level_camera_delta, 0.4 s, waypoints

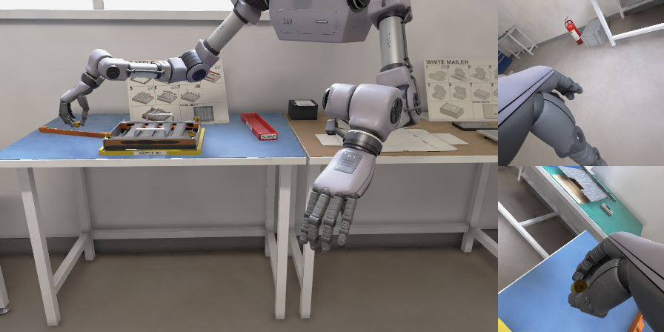R -584 341 1353, 0 100 0, -95 0 -31, 17, tips 15 30 124, 22 60 125, 5 63 125, -12 56 122, -30 57 109. L 141 340 627, 0 100 0, 67 0 74, 96, tips 15 12 123, 26 -105 124, 5 -106 125, -16 -106 122, -40 -102 103. Base. Camera 1225, 0 34 94, 100 -1 0

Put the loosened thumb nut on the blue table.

R500532498500500500485t501516495i500494498m500491496r500500500l500500500 L500500500 B500500500
